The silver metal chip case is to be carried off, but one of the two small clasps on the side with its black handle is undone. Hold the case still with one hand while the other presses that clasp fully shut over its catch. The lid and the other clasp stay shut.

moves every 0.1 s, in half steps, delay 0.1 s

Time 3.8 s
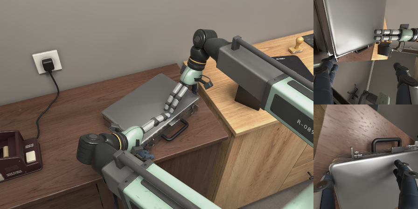C545 R520682430475594476434465433126t500424645i512574647m488574647e548623423 L498669385566550556538414533126t500575645i512424646m488426647e475634334

L509476508i500503501
L509478508
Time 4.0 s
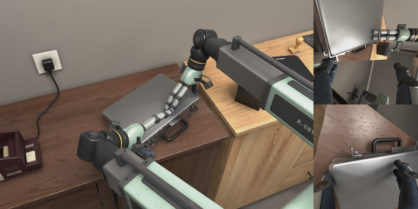C545 R520682430475594476434465433126t500424645i512574647m488574647e548623423 L498668386566550556538413532126t500575645i512424646m488426647e476632334

R495504495 L510482512i500503501
R493504493t500503501 L513488515i500503501
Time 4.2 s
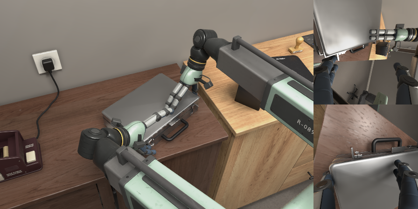C545 R520682430475594476434465433126t500424645i512574647m488574647e548623423 L499666387566550556538413532126t500575645i512425646m488426647e477631335

R492504490 L513494515
R492504488 L513498515i500505502
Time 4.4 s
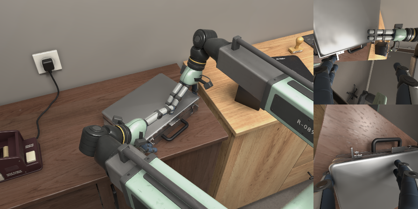C545 R520682430475594476434465433126t500424645i512574647m488574647e548623423 L500665388566550556538414533126t500575645i512422645m488426647e477630336

R492504488 L515498515i500508503
R492504488t500505502 L515498515i500510505
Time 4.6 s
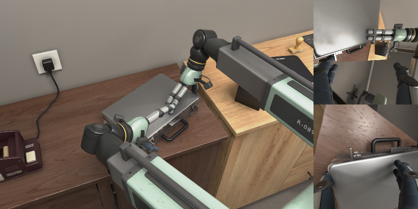C545 R520682429475594476434465433126t500422644i512574647m488574647e547623423 L501665389565551556539414533126t500575645i512419643m488426647e478630337

R492504488t500506503 L515500515i500513506
R490504488t500508503 L515502515i500516507
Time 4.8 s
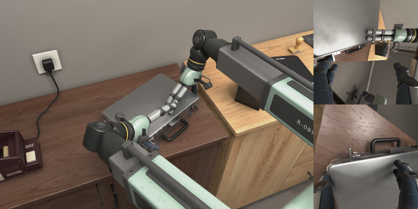C545 R519682429475594476434465433126t500421644i512574647m488574647e547623423 L502665389565552556539414534126t500575645i512416642m488426647e479629337

R491504486t500509504 L515502515i500520509
L515502515i500523509
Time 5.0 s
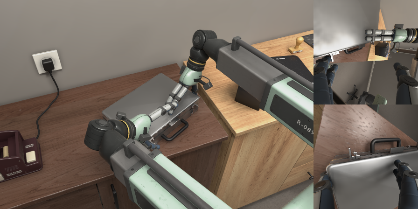C545 R519682429475594476434465433126t500421643i512574647m488574647e547623422 L502665390564553556540415535126t500575645i512414641m488426647e480629338

R491504486t500511505 L515502515i500526510
Rt500512506 L515502515i500529511
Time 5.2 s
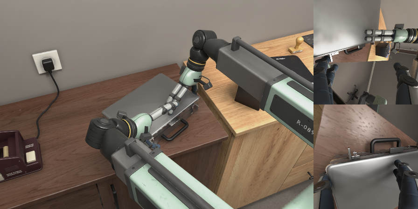C545 R519682429475594476434465433126t500420643i512574647m488574647e547623422 L503665390564554555540416535126t500575645i512414641m488426647e480628338

Rt500513506 Li500532512
Rt500515506 Li500535512
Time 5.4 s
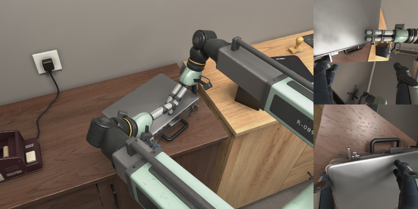C545 R519682429475594476434465433126t500420643i512574647m488574647e547623422 L503664391563554555541416536126t500575645i512414641m488426647e481628338

Rt500516506 Li500537513
Rt500516506 Li500539513
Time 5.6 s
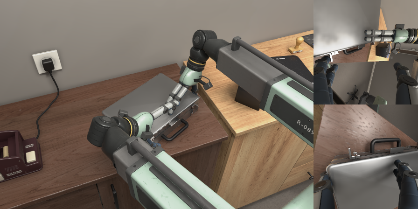C545 R519682429476594476434466433126t500421644i512574646m488574646e547623422 L503664390563555555541416536126t500575645i512415641m488426647e481628338

Rt500516506 Li500541513
Rt500517507 Li500543513
R492502488t500518507 L509504508i500545512
R497500493 L502504500i500547512
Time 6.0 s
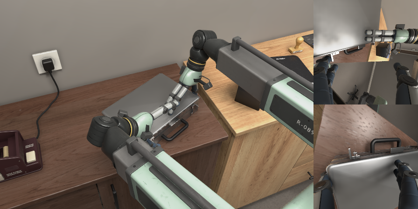C545 R520682429476594476434466433126t500422644i512575646m488575646e547623422 L503665390563555555541416536126t500575646i512416642m488426647e481628338

R502498500t500519507 L493506493i500549512
R507496507 L486504487i500548510
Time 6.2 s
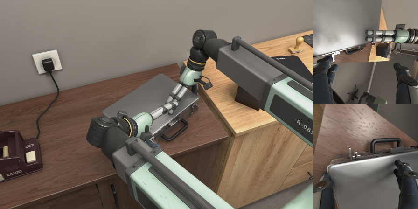C545 R520682429476594476434466433126t500423645i512575646m488575646e548623423 L502665390563554555541416536126t500575646i512420644m488426647e480629337

R514492513t500518507 L480502480i500545508
R517490518i500498501m500498501 L474498475i500540506
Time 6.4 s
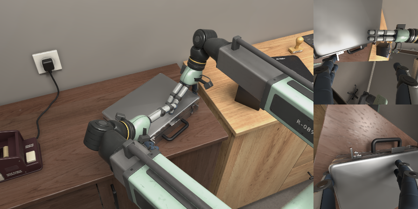C545 R521682430476594476434466433126t500427646i512576646m488575646e548623424 L500666388564553555540415535126t500575646i512431649m488426647e478630336

R520482520t500513504 L472492466i500532504
R519466520t500509502 L472486456i500520502
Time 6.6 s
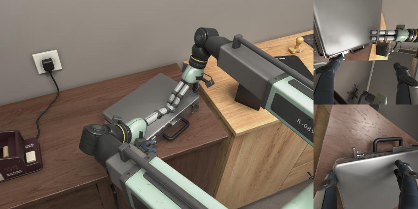C545 R522681432476594476434466433124t500433649i512574646m488574647e550622425 L498665386565551556539414534119t500575646i512452653m488426647e476630334

R517444518t500503500 L474472446i500482498
R514424513t500493498 L477454442i500469495
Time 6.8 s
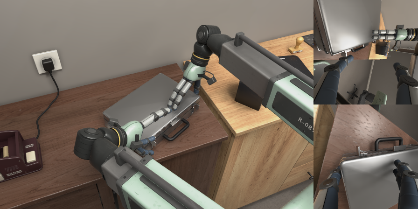C545 R524677434476594476434466433117t500440651i512574647m488573647e551619427 L495664381566550556538413532115t500575646i512460654m488426647e474629330

R509414508t500487496m500501500 L481438449i500468493
R506416503t500488496 L485430460i500479494
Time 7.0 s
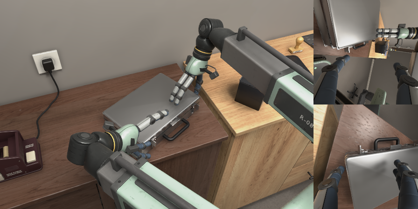C545 R525670435476594476434466433123t500433649i512573647m488574647e552613428 L493659376566550556538413532126t500575646i512437650m488426647e473625326

R502436500t500492497 L491440474
R500462500t500496498 L495464485
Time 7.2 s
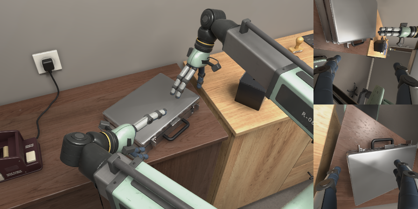C545 R525665435476594476434466433126t500428647i512573647m488575647e552608428 L493654374566550556538413532126t500575646i512429648m488426647e472621324

L499484494
hold
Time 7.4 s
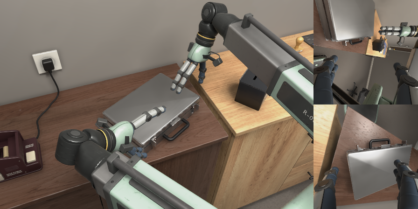C545 R525662435476594476434466433126t500425646i512573647m488575647e552606428 L492651373566550556538413532126t500575645i512427647m488426647e472620323

R500498500
hold
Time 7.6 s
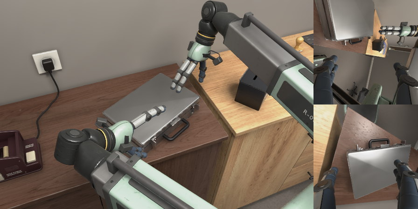C545 R525662435476594476434466433126t500425646i512573647m488575647e552606428 L492651373566550556538413532126t500575645i512426647m488426647e472620323

hold
hold
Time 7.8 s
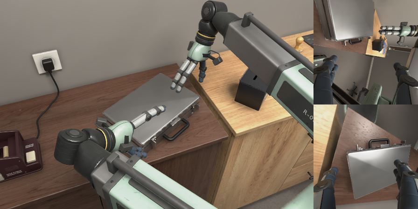C545 R525662435476594476434466433126t500425646i512573647m488575647e552606428 L492651373566550556538413532126t500575645i512426647m488426647e472620323

hold
hold
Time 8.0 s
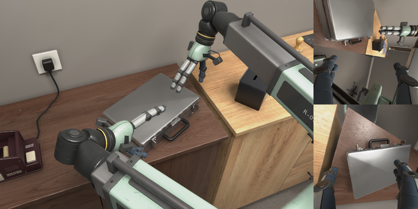C545 R525662435476594476434466433126t500425646i512573647m488575647e552606428 L492651373566550556538413532126t500575645i512426647m488426647e472620323

hold
hold
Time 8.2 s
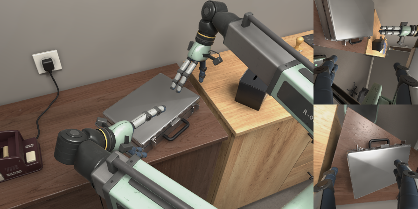C545 R525662435476594476434466433126t500425646i512573647m488575647e552606428 L492651373566550556538413532126t500575645i512426647m488426647e472620323

done
